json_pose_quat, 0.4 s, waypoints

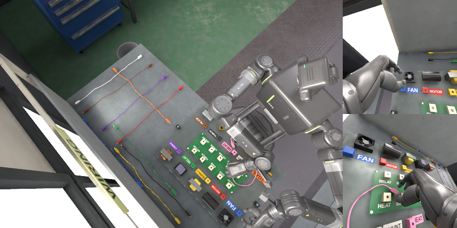R 453 136 55, 0 0 -100, 96 -26 0, 11, tips 15 28 124, 16 65 125, 6 44 74, -10 40 66, -21 39 60. L 551 295 182, 21 -31 -93, -82 -57 0, 11, tips 15 -28 124, 15 -65 125, 6 -44 74, -10 -40 66, -22 -39 60. Base. Camera 748 26 1169, -17 -29 -94, -84 54 -1
{"right": {"position": [0.453, 0.136, 0.055], "rotation": [0.000, -0.795, -0.607, 0.001], "gripper": 0.011, "thumb": [0.015, 0.028, 0.124], "index": [0.016, 0.065, 0.125], "middle": [0.006, 0.044, 0.074], "ring": [-0.010, 0.040, 0.066], "little": [-0.021, 0.039, 0.060]}, "left": {"position": [0.551, 0.295, 0.182], "rotation": [0.089, 0.871, -0.454, 0.167], "gripper": 0.011, "thumb": [0.015, -0.028, 0.124], "index": [0.015, -0.065, 0.125], "middle": [0.006, -0.044, 0.074], "ring": [-0.010, -0.040, 0.066], "little": [-0.022, -0.039, 0.060]}, "base": [0.000, 0.000, 0.000]}

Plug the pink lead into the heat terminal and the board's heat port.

{"right": {"position": [0.454, 0.134, 0.055], "rotation": [0.001, -0.795, -0.607, 0.001], "thumb": [0.015, 0.029, 0.124], "index": [0.015, 0.065, 0.126], "little": [-0.021, 0.039, 0.059]}, "left": {"position": [0.552, 0.293, 0.183], "gripper": 0.012, "thumb": [0.015, -0.028, 0.125], "index": [0.015, -0.066, 0.125], "middle": [0.006, -0.044, 0.075], "ring": [-0.010, -0.040, 0.067], "little": [-0.021, -0.039, 0.059]}}
